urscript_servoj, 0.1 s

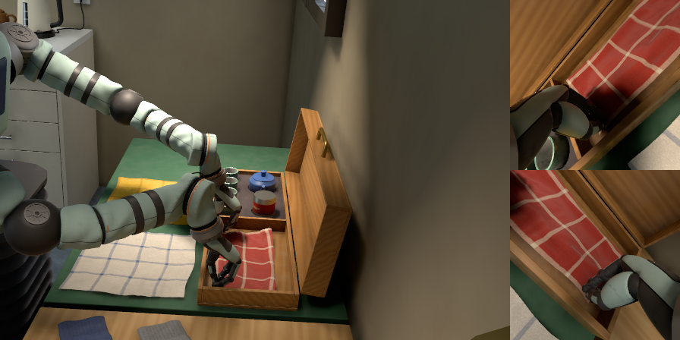R joints 58 34 -43 72 68 -89 65, 605 -174 811, -25 0 -97, 97 1 -25, 0, tips 12 40 102, 21 43 106, 3 39 104. L joints 68 19 -55 62 67 -88 78, 602 40 811, -24 -1 -97, -97 -1 24, 0, tips 12 -38 103, 20 -42 105, 3 -42 105. Torso joints 238. Base. Camera 630 -1145 1483, 3 92 -40, 100 0 8
servoj([1.0038, 0.5850, -0.7591, 1.2536, 1.1900, -1.5484, 1.1343]) # right
rq_move(255) # right
set_thumb([0.012, 0.040, 0.102]) # right
set_index([0.021, 0.043, 0.106]) # right
set_middle([0.003, 0.039, 0.104]) # right
servoj([1.1899, 0.3346, -0.9578, 1.0740, 1.1625, -1.5302, 1.3622]) # left
rq_move(255) # left
set_thumb([0.012, -0.038, 0.103]) # left
set_index([0.020, -0.042, 0.105]) # left
set_middle([0.003, -0.042, 0.105]) # left
set_torso([0.238])
set_base([0.000, 0.000, 0.0000])

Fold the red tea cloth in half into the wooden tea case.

servoj([0.9980, 0.5828, -0.7617, 1.2509, 1.1806, -1.5373, 1.1310]) # right
set_thumb([0.010, 0.039, 0.102]) # right
set_index([0.020, 0.041, 0.105]) # right
set_middle([0.002, 0.041, 0.106]) # right
servoj([1.1851, 0.3311, -0.9615, 1.0693, 1.1530, -1.5199, 1.3599]) # left
set_thumb([0.012, -0.039, 0.102]) # left
set_index([0.019, -0.041, 0.105]) # left
set_base([0.000, 0.000, -0.0001])
